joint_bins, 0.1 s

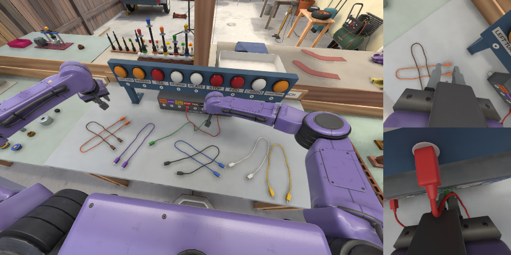R joints 89 20 75 85 -100 -77 99, 621 -45 58, 52 -2 -85, -3 -100 0, 12. L joints 141 84 42 111 -83 -94 95, 513 484 193, 39 32 -86, 64 -77 0, 30. Torso joints 738. Base. Head 7 56. Camera 116 8 622, 56 7 -83, 12 -99 0

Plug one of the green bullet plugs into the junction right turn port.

128 128 128 128 128 128 128 1 128 128 128 128 128 128 128 81 128 128 128 128 128 128
